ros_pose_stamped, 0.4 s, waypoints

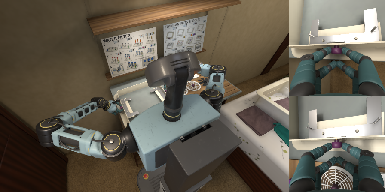R 469 -284 46, -23 39 -89, 96 -5 -26, 19, tips 19 -17 130, 19 18 130, -19 6 127, -19 -6 127. L 487 137 43, 21 -52 -83, -96 3 -26, 18, tips 18 16 130, 19 -18 131, -19 -6 127, -19 6 127. Base. Camera -188 204 828, 64 -27 -72, -44 -90 -6
right_pose: {position: {x: 0.4691, y: -0.2838, z: 0.0457}, orientation: {x: -0.722, y: -0.653, z: -0.048, w: 0.226}}
right_gripper: {position: 0.0186}
right_thumb: {thumb_x: 0.0187, thumb_y: -0.0167, thumb_z: 0.1302}
right_index: {index_x: 0.0186, index_y: 0.0181, index_z: 0.1304}
right_middle: {middle_x: -0.0186, middle_y: 0.0058, middle_z: 0.1265}
right_ring: {ring_x: -0.0186, ring_y: -0.0059, ring_z: 0.1265}
left_pose: {position: {x: 0.4874, y: 0.1372, z: 0.0428}, orientation: {x: 0.639, y: -0.711, z: 0.275, w: 0.100}}
left_gripper: {position: 0.0184}
left_thumb: {thumb_x: 0.0183, thumb_y: 0.0163, thumb_z: 0.1303}
left_index: {index_x: 0.0186, index_y: -0.0183, index_z: 0.1311}
left_middle: {middle_x: -0.0186, middle_y: -0.0056, middle_z: 0.1266}
left_ring: {ring_x: -0.0186, ring_y: 0.0060, ring_z: 0.1267}
base: {forward: 0.0000, left: 0.0000, turn_left: 0.000}

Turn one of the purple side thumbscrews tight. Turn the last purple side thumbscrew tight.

right_pose: {position: {x: 0.4689, y: -0.2836, z: 0.0447}, orientation: {x: -0.717, y: -0.607, z: 0.069, w: 0.335}}
right_gripper: {position: 0.0174}
right_thumb: {thumb_x: 0.0182, thumb_y: -0.0178, thumb_z: 0.1303}
right_index: {index_x: 0.0186, index_y: 0.0186, index_z: 0.1305}
right_middle: {middle_x: -0.0186, middle_y: 0.0069, middle_z: 0.1261}
right_ring: {ring_x: -0.0186, ring_y: -0.0069, ring_z: 0.1261}
left_pose: {position: {x: 0.4898, y: 0.1387, z: 0.0430}, orientation: {x: 0.577, y: -0.718, z: 0.389, w: -0.007}}
left_gripper: {position: 0.0181}
left_thumb: {thumb_x: 0.0183, thumb_y: 0.0172, thumb_z: 0.1305}
left_index: {index_x: 0.0186, index_y: -0.0197, index_z: 0.1312}
left_middle: {middle_x: -0.0186, middle_y: -0.0067, middle_z: 0.1264}
left_ring: {ring_x: -0.0186, ring_y: 0.0071, ring_z: 0.1265}
base: {forward: 0.0001, left: 0.0001, turn_left: 0.000}
